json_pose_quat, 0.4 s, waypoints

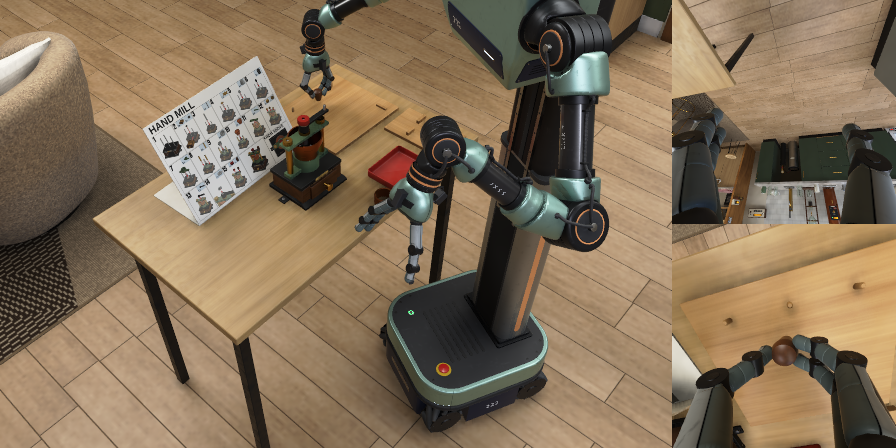R 270 -621 71, 0 0 -100, -97 -25 0, 19, tips 0 -20 145, 12 17 146, -12 17 146. L 470 332 411, 44 8 -89, -18 98 0, 126, tips 0 75 145, 12 -74 147, -12 -74 147. Base. Camera 848 1096 1382, -24 -64 -73, -93 36 -2
{"right": {"position": [0.270, -0.621, 0.071], "rotation": [0.002, -0.789, 0.614, 0.001], "gripper": 0.019, "thumb": [0.000, -0.020, 0.145], "index": [0.012, 0.017, 0.146], "middle": [-0.012, 0.017, 0.146]}, "left": {"position": [0.470, 0.332, 0.411], "rotation": [0.230, -0.086, 0.969, 0.023], "gripper": 0.126, "thumb": [0.000, 0.075, 0.145], "index": [0.012, -0.074, 0.147], "middle": [-0.012, -0.074, 0.147]}, "base": [0.000, 0.000, 0.000]}

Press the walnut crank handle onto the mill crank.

{"right": {"position": [0.279, -0.594, 0.097], "rotation": [0.005, -0.864, 0.504, 0.001], "gripper": 0.004, "thumb": [0.000, 0.000, 0.136], "index": [0.012, 0.000, 0.140], "middle": [-0.012, 0.002, 0.141]}}
